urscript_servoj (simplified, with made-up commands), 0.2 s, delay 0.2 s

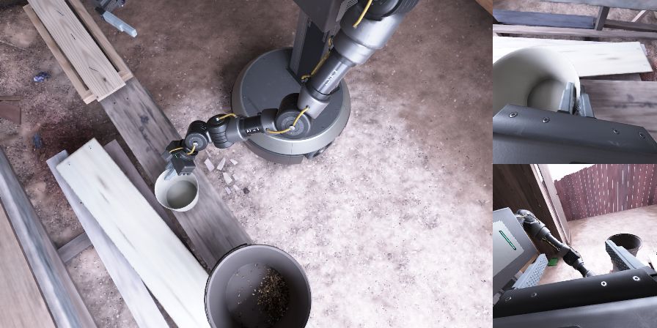R joints 69 28 -44 95 -62 41 -115, 490 -24 639, -35 93 -13, 94 34 -5, 110. L joints 31 6 -57 53 10 -40 -141, 662 110 87, 71 -1 -71, -14 -98 -12, 8. Torso joints 649. Camera 642 559 1293, -17 -26 -95, -81 58 -1
right: servoj([1.1993, 0.4965, -0.7644, 1.6600, -1.0740, 0.7167, -2.0072])
right: rq_move(0)
left: servoj([0.5449, 0.1042, -0.9921, 0.9293, 0.1764, -0.6922, -2.4583])
left: rq_move(236)
set_torso([0.649])

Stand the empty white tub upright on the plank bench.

left: rq_move(176)
